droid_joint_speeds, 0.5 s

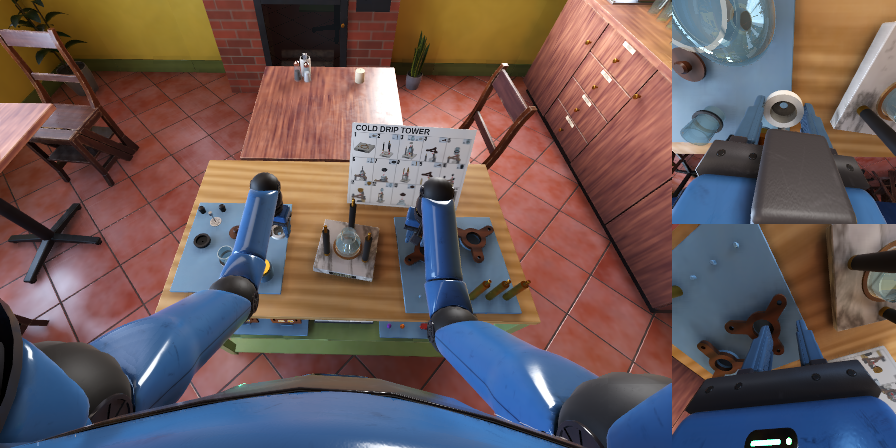R joints 0 20 82 0 -102 14, 557 -216 145, 0 0 -100, 25 97 0, 35. L joints 0 26 64 -1 -90 -9, 591 217 102, 0 1 -100, -16 -99 -1, 53. Torso joints 784. Base. Head 3 57. Camera 99 4 917, 54 3 -84, 5 -100 0

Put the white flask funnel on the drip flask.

[0.00, -0.01, 0.01, 0.00, 0.00, 0.00, 0.63, -0.37, 0.26, -0.12, 0.00, -0.14, 0.37, 0.54, 0.000, 0.000, 0.000, 0.000, 0.00, 0.00]
